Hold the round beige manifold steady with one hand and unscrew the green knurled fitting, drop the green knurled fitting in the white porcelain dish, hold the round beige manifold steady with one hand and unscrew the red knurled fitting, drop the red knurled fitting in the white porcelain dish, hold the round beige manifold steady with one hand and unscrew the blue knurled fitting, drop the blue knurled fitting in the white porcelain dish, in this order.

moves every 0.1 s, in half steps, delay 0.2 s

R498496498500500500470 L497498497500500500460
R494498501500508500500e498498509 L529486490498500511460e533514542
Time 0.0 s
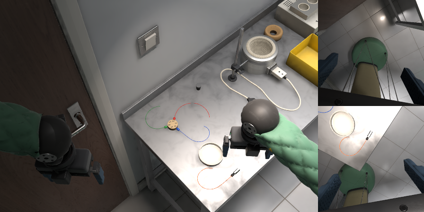C558 R547739353500600500600500493110e628720265 L436700323500600500600500493110e345559303

R491502506500518500500e501486514 L577468477494500528460e578532588
R485512517500538500500e503470526 L616452469491500537464e619540608
R476520530500562500500e501464541 L632448468493500534500e647520577
R464526540502584500500e481494553 L628448467495500526500e651496537
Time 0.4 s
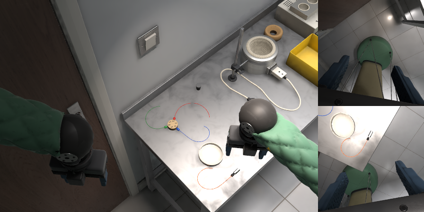C558 R546740355500600500598500479080e629717267 L449695319484599497598516492060e359563315

R454528545502600500500 L613452464496500517500e636490514
R446530546502608500500 L591456466496500509500e604496507
R446530546502608500500 L561468477499500504500
R447532548500608500500 L532482487
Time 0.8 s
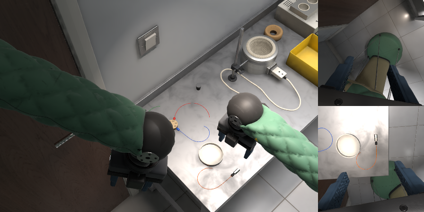C558 R538747365500600500562500422080e623721278 L474685312470595494595530492060e386560317

R450534552500610500500 L513492493
R454534553502608500500e433566541
R456534550502608500500e430568535
R455534548502612500500e424568537
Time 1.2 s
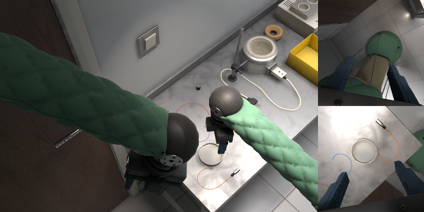C558 R528754376500600499490499401080e610734288 L479683311469595494595530492060e391560317

R453534549502612500500e420566536 L499498496500500500500
R453534549502610500500e415564534
R453532549502608500500e411560531
R452534551500610500500e406560530
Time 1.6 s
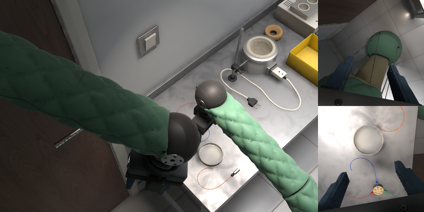C558 R519762387500600500422500438080e594747295 L479683311469595494595531492060e391560317

R454534551502608500500e403556527
R454534551502610498500e399554526
R454534551502610498500e395550524
R454534551502610500500e390546523
